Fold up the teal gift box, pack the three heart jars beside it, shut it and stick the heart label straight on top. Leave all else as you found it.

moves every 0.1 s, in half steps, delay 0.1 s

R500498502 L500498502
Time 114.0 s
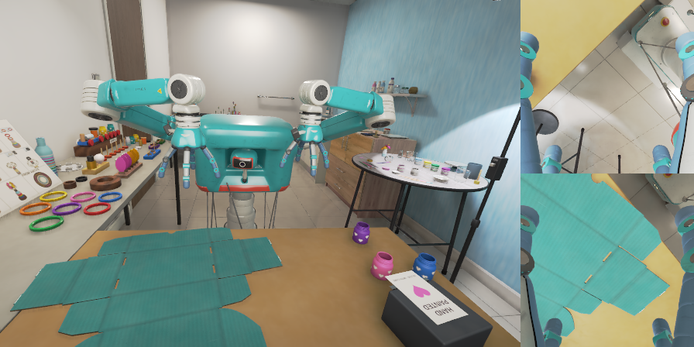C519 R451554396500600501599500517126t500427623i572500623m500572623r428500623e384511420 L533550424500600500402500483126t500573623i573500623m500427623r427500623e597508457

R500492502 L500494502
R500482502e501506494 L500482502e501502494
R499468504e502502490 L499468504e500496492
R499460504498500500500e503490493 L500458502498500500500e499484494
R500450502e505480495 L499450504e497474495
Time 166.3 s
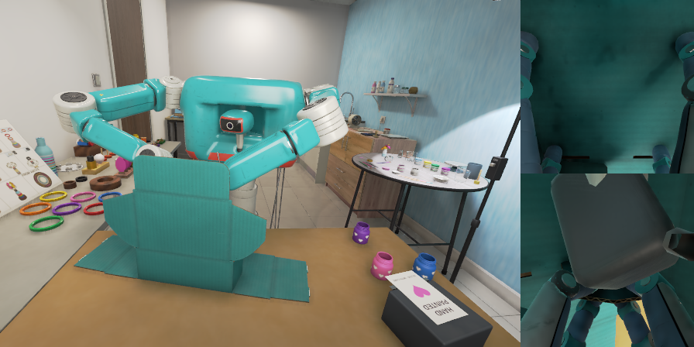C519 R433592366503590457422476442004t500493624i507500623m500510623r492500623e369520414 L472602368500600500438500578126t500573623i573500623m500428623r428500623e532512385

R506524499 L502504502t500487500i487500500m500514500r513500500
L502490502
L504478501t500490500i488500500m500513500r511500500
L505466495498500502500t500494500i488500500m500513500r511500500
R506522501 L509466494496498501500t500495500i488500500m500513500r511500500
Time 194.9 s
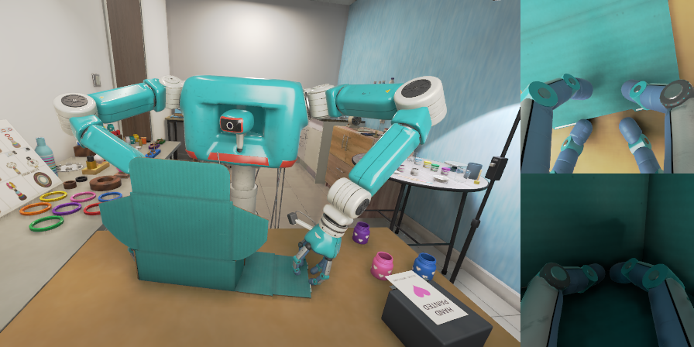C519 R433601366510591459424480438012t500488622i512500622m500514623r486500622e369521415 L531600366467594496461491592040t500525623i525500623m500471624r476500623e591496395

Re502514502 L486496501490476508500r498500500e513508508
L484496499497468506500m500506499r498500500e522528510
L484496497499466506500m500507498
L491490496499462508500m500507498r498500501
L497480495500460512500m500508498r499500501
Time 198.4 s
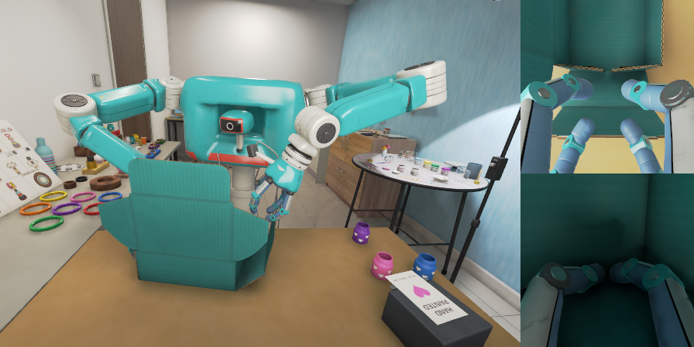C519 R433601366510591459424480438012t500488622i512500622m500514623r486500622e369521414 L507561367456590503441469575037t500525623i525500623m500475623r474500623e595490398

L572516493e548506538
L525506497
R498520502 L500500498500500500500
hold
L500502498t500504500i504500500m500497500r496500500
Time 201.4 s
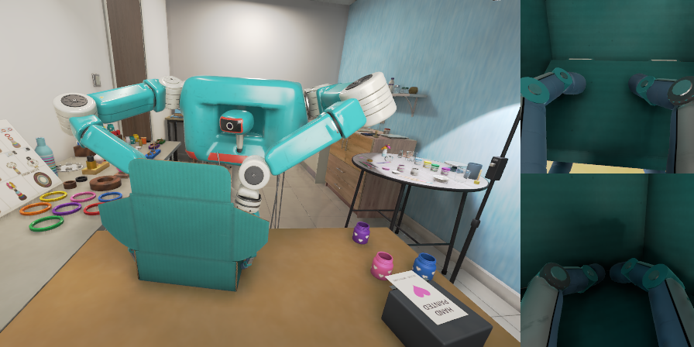C519 R433601366510591459424480438012t500488622i512500622m500514623r486500622e369521414 L487594366483598488436498577048t500531623i528500622m500469622r470500622e554500382

L504510489487500506500t500493498i493500498m500507499r508500498
L504510491487500506500t500492498i493500498m500506499r507500499
L504508491489502506500t500492498i493500498m500507499r508500498
L503508493491502506500t500492498i493500498m500507498r509501498e508504501
L506506491492502509500t500491498i492501498m500508498r510501497
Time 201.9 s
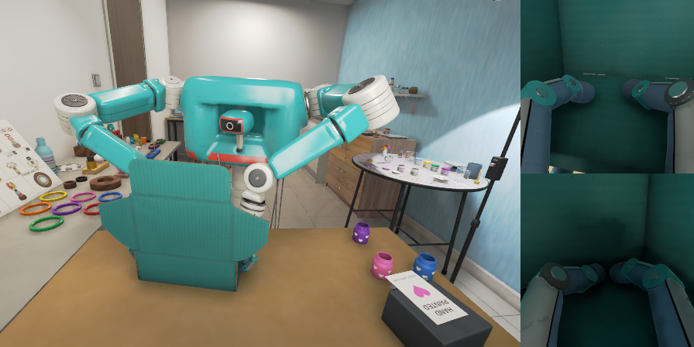C519 R433601366509591459424480438012t500488622i512500622m500514623r486500622e369521414 L488596364477595478437503577038t500526622i523500621m500475621r475500621e556500383

L506506491494502511500t500490497i490501497m500509497r511501497
L507504493495504513500t500489496i489501496m500510497r512501496
L507504493498504512500i488501495m500511497r513501496
L507502493499502508500t500488495i487501494m500512496r514501495
Lt500487494i485501493m500513495r514501494
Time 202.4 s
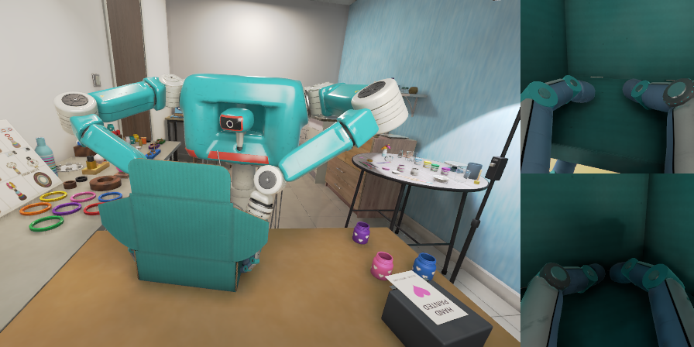C519 R433601366509591459424480438012t500488622i512500622m500514623r486500622e369520414 L488596364467591476439499579037t500526622i523500621m500476621r476500621e562502383

L507504493498500500500t500486494i484502492m501514494r515502493
L507504493498498498500t500485494i483502492m501515494r517502493
Lt500484493i482502491m501516493r518502492
Lt500483493i481502490m501517493r519502492
Lt500482492i479502489m501518492r520502491
Li478502488m501519491r521503490
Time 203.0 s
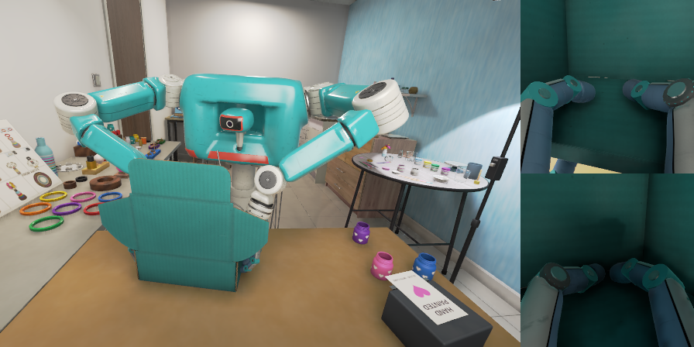C519 R433601366509591459424480438012t500488622i512500622m500514623r486500622e369520414 L488596364468591475438500579036t500526622i522500621m500477621r476500621e562502383

Lt500481491i477503487m501520490r522503489
L507502493500502502500t500480490i476503486m501522489r523503488
L507500493499502506500t500479490i475503486m501523489r524503488
L507498495500502508500i474503485m501524488r525503487
L505496495500502508500t500478489i474503484m501525487r526503486
L505494495500502508500t500478488i473503482m501525486r526503485
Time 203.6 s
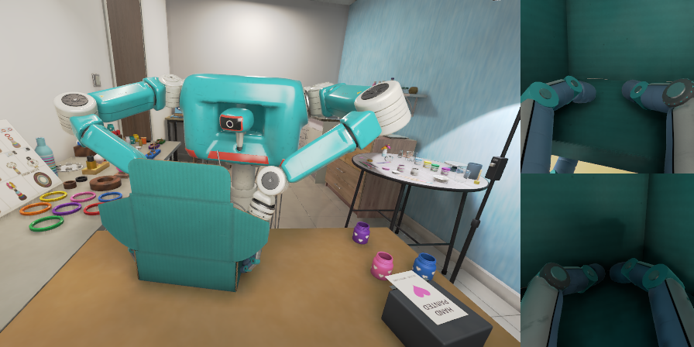C519 R433601366509591459424480438012t500488622i512500622m500514623r486500622e369520414 L489596364465590476439497579031t500524622i521500621m500479621r479500621e565503384

L503494496500502508500t500482490i475503484m501520489r521504489
L500494498500504508500t500488494i481504488m502512494r513504494
Lt500487493i479503486m502515491r517504491
L500496498499502504500t500485491i476503483m502518489r520504489
L500498498498500500500t500483490i474503482m502520488r521504488
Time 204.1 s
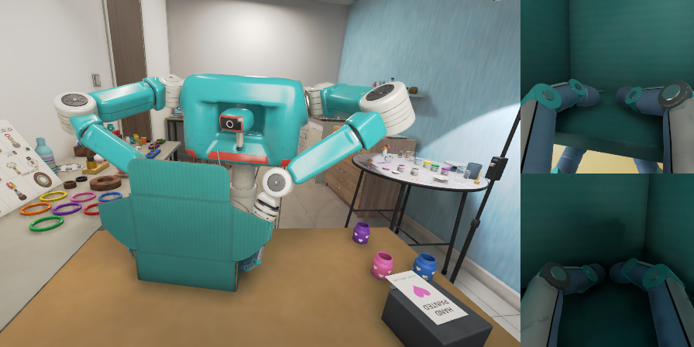C519 R433601366509591459424480438012t500488622i512500622m500514623r486500622e369520414 L490596364462589476440495580023t500519620i518500620m500483619r482500619e566503384

L498498498498500498500i474503482m502520488r521504488
L498498498498500498500t500486492i476503483m502519488r521504488
Lt500488493i478503483m502519488r521503487
L498498498500502502500t500490494i479503484m502519488r521503488
Lt500495497i485503489m502512493r514504492
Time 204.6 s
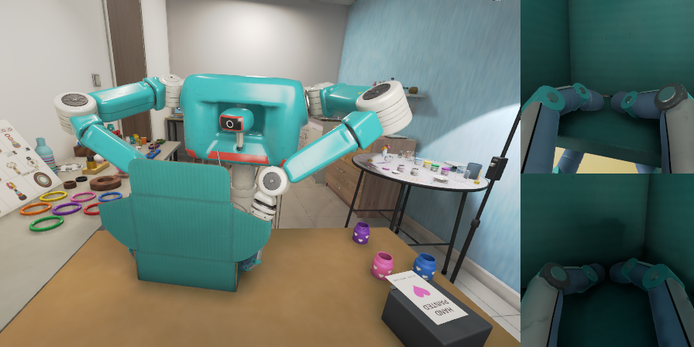C519 R433601366509591459424480438012t500488622i512500622m500514623r486500622e369520414 L490596364466591475438499579016t500514618i513500618m500484619r484500619e564503384

Li485503490m502512493r514504493
Lt500494497i484503489m502514492r516504491
L498502498497498495500t500496498i487503491m502511494r512504494
L496504497496496487500t500499500i491504494m502507497r508504497
L494508497495494481500t500501500i497500498m500503498r505500498
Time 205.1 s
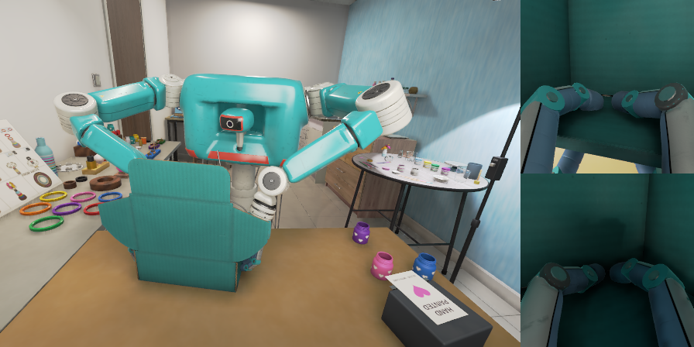C519 R433601366509591459424479438012t500488622i512500622m500514623r486500622e369520414 L490596363469592474438502578016t500514618i514500618m500485618r484500618e562502383

L494512497494492477500
L494516497493490474500t500502501i499500500m500501500r503500499
L494518497493490472500t500502501i500500501m500500501r501500500
L494514499491490474500t500503502m500499501
L494508501486490477500t500497501i496500500m500503500r505500500
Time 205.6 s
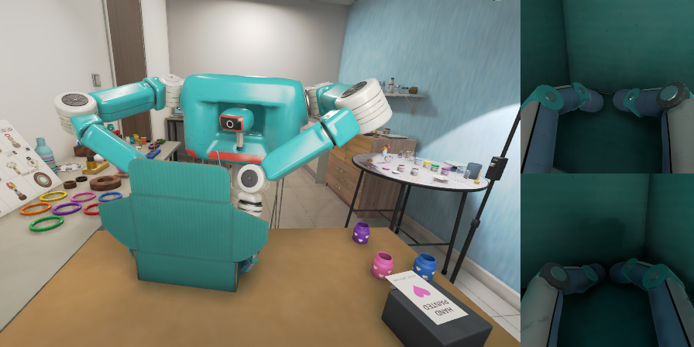C519 R433601366509591459424479438012t500488622i512500622m500514623r486500622e369520414 L489599362491594467435519573018t500516619i514500618m500485618r485500618e551503382

L496506501487492483500i496500499r504500500
R500500500500500500500 L500498500500500500500t500496499i496500499m500504499r505500499
Lt500497499i494500498m500504499r505500498
R500500498 L500502498
Lr505500498
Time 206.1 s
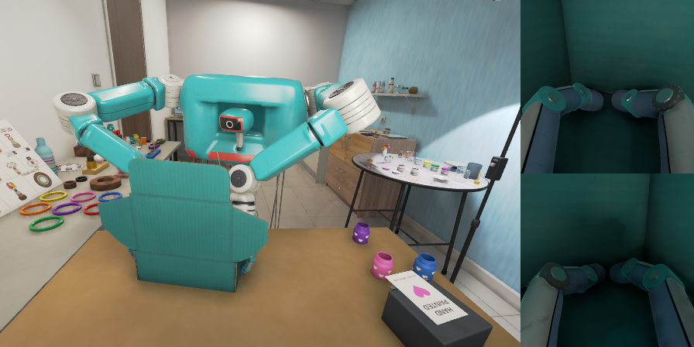C519 R433601366509591460424480438012t500488622i512500622m500514623r486500623e369520414 L489599362499593463435527571015t500514620i513500619m500486619r486500619e546503382

Lm500504498
hold
R500504502 L500504502497498495500
R500508502496498499500 L499510504493496493500i495500498
R501512504494498499500 L499514506492494490500m500503499
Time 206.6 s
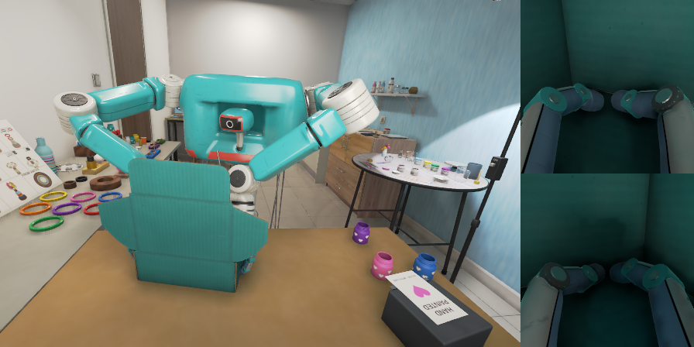C519 R433601366509591459424480438012t500488622i512500622m500514623r486500622e369520414 L489599362500593462435529570014t500514620i513500620m500486619r486500619e545503382

R501518506494498499500 L499520506492492488500t500499500
R499520506 L497524506492492490500i495500498
L497528504491492492500r504500499
L497530504t500498499
hold
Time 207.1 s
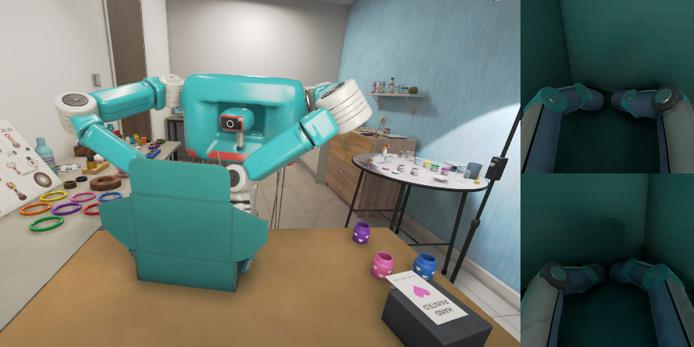C519 R433601366509590458424479438012t500488622i512500622m500514623r486500622e369520415 L489599362506592461435533568015t500514620i514500620m500486620r486500620e541504383

L499530504r504500498
hold
Li496500498
R501520504 Lt500499500i498500499m500502499r502500499
L500528500t500501500i501500500m500499500r500500501
L500526500491496496500t500502500i502500500m500498500r498500500
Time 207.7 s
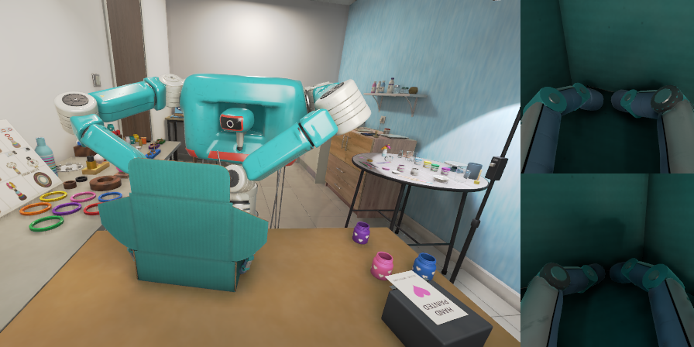C519 R433601366509590458424479438012t500488622i512500622m500514623r486500622e369521415 L489599362507592461435533568016t500514620i514500620m500485620r486500620e541504383

L500526498t500503500i503500500m500497500r497500500
L498522498488496498500t500504500i504500500m500496500r496500500
L498516498t500508501i508500501m500492501r491500501
L496510497t500508502i509500502m500492502r491500502
L494502497488496498500t500507502i508500502m500493503r492500502
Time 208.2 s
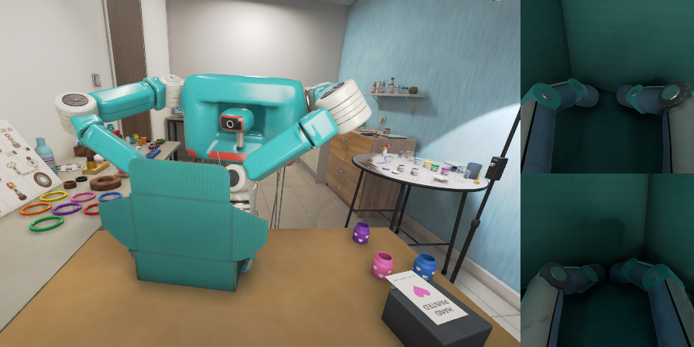C519 R433601366509590458424479438012t500488622i512500622m500514623r486500622e369520415 L489599362506591460434534567031t500523621i522500621m500478620r478500621e541504383

L492502499i505500502m500495503r495500502
L494506499t500503501i503500502
L496512499494498497500i502500501m500498501r498500501
L498518500m500499500
L500522500
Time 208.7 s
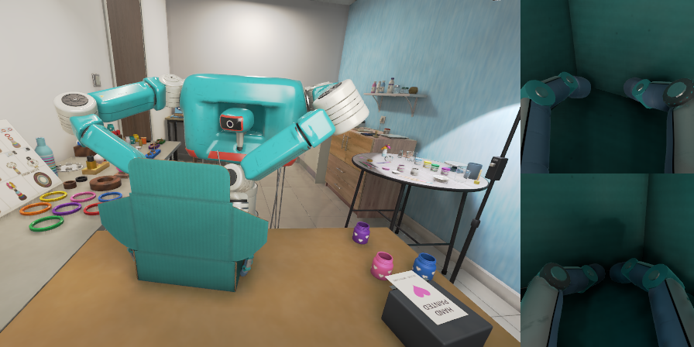C519 R433601366509590458424479438012t500488622i512500622m500514623r486500622e369520415 L488599362506590457434536566041t500527623i527500623m500473623r473500623e540504383

L500526500
L502528500
Lr499500500
hold
hold
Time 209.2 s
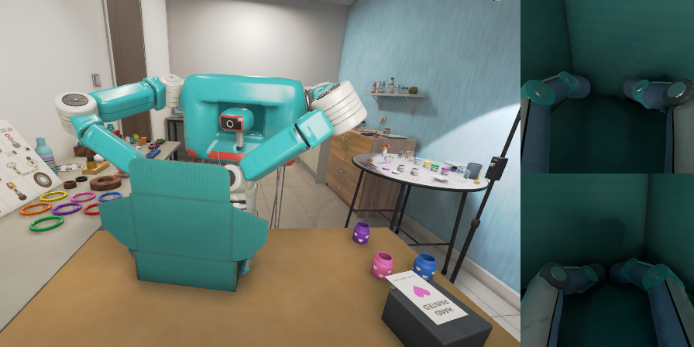C519 R433601366509590458424479438012t500488622i512500622m500514623r486500622e369520415 L487599362507591459434535566041t500527623i527500623m500473623r472500623e539504383

R501516504t500505497i492500496m500491496r508500496 L504506499t500507501i505500500m500495500r494500500
R501514504t500501499i498500499m500497499r503500499 L504486499t500515500i511500500m500489500r487500500
R501510504t500499500i501500500m500501500r499500500 L502458498t500513500r486500500
R499506504494498499500t500498500i502500500m500502500r498500500 L504430501494500501500t500507500r489500500
R499498504t500497500i503500500m500503500r497500500 L519410510503502505500t500501500r498500500
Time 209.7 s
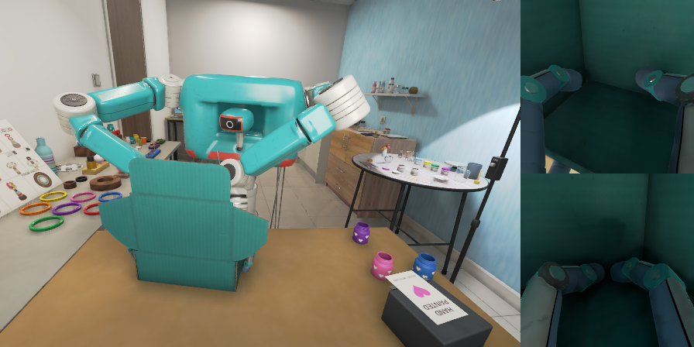C519 R433601366510590458424479438016t500486623i514500623m500516623r484500623e369520415 L488591362507590457434537565064t500540623i537500623m500463623r459500623e541498383

R499488504t500495500i505500500m500504500r496500500 L537404519513504508500t500498500r502500500
R499460504t500486500i514500500m500514500r486500500 L569422521518504512500e601428513
R500432502496502497500m500512500r488500500 L598448521518502512500
R496412501501516484500r492500500 L615474518514502511500
R491402502506530471500 L619494514513502508500r501500500
